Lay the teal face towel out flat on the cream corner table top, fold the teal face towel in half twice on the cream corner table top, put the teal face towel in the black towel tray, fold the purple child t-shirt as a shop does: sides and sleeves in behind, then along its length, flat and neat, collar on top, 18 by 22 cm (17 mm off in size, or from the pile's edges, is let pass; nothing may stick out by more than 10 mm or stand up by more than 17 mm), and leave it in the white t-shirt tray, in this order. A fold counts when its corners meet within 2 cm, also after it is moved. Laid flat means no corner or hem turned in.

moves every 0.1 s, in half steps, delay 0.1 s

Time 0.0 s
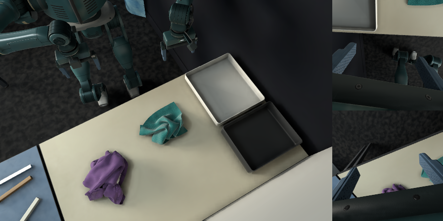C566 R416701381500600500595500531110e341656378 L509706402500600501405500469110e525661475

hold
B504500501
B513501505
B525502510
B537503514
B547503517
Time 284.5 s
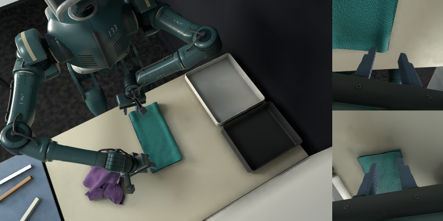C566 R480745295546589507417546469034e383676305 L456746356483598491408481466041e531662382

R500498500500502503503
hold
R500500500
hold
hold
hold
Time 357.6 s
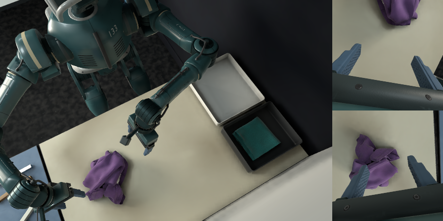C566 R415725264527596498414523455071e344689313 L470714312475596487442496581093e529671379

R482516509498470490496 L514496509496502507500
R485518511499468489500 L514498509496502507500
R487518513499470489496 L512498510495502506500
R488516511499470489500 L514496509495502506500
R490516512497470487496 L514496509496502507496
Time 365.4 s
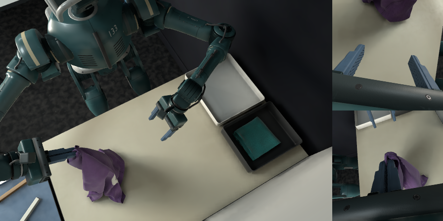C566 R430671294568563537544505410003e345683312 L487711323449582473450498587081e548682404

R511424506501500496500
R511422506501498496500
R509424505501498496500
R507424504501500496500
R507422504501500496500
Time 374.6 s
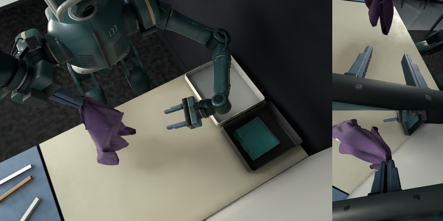C566 R445633315555583498582446520003e365644314 L496721336410541489486497599054e550703417

R505500512479482506500e504484508 L505506507495506509500
R505500512481484505500e506488505 L505506507497504510500
R505500509483486504500e503488505 L504506508498502509500
R505500507489490504500e501488506 L503504505498502506500
Re499492504
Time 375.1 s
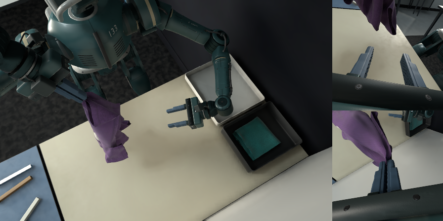C566 R447633318552585490579456542003e367641316 L497723338406533491491499600050e549706418

R500500500499498502500
hold
hold
hold
hold
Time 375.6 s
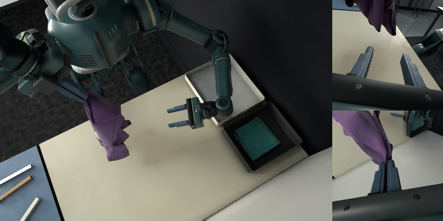C566 R447633318551585490579458545003e367640317 L498723338405531492491500600050e549706418

hold
hold
hold
hold
hold
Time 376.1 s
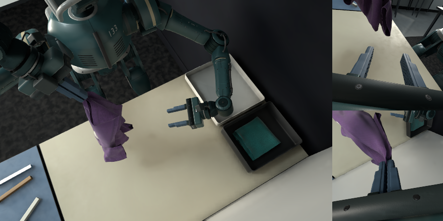C566 R447633318551585490579458545003e367640317 L498723338405532492491500600050e549706418

hold
hold
hold
hold
hold
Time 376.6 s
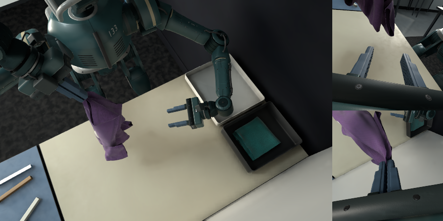C566 R447633318551585490579458545003e367640317 L498723338405532492491500600050e549706418

hold
hold
hold
hold
hold
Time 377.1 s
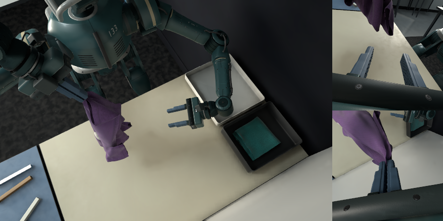C566 R447633318551585490579458545003e367640317 L498723338405532492491500600050e549706418

L490506502500498500500
L479512506498496499497
L467516509500492497500e505500522
L457520508500490497500
L451522509500490497500
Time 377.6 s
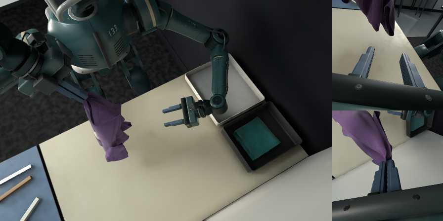C566 R447633318551585490579458545003e367640317 L492726340406533488487500599047e549707421

L452520507500490497500
L452518505500490497500
L452518502500490500500
L450518500500492500500
L449516499500492500500
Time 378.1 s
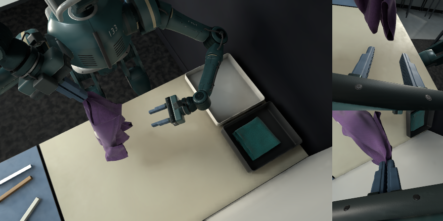C566 R447633318551585490579458545003e366640317 L478731341409534479478501597047e549710425

L450514498500492500500e496506492
L450512495500494500500e496504486
L450510492500494500500
L450510492
L449510489500496500500
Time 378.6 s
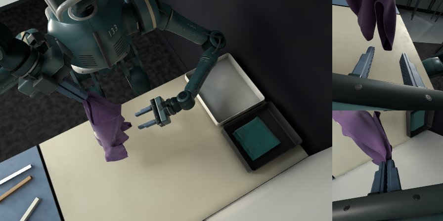C566 R447633318551585490579458545003e367640317 L464735340410535473472501596047e547712422

L452508486500496500500
L461504488502496501500
L472502493
L485502496
hold
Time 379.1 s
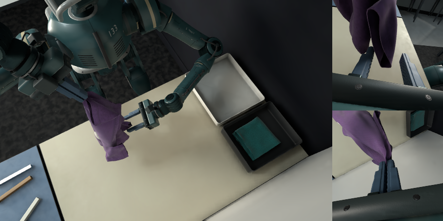C566 R447633318551585490579458545003e367640317 L453736337411534471469500595047e544715416

hold
hold
L502500501499500502460
L502500501499500502460
L501500498500500500460
L501500498500500500465
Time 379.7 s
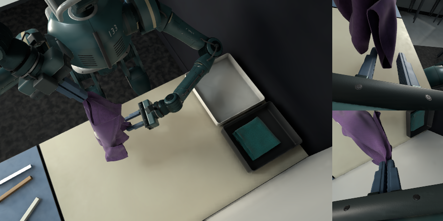C566 R447633318551585490579458545003e366640317 L454736337411534471469500595031e544716416

L500500500
hold
hold
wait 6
R498500499 L502498501
R491504495503502497500 L513492506500498497500
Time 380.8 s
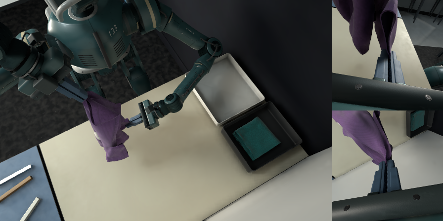C566 R447633318551585490579458545003e366640317 L454736337410534471469500595003e543716416

R480508489508506494500 L527486512502498494500e520474517
R471514481514510493500 L543476517502498491500e527460527
R464522475518512491500 L555466522502498488500
R462528474520512491500 L561462524503496487500
R464530475520512491500 L557462522503496487500
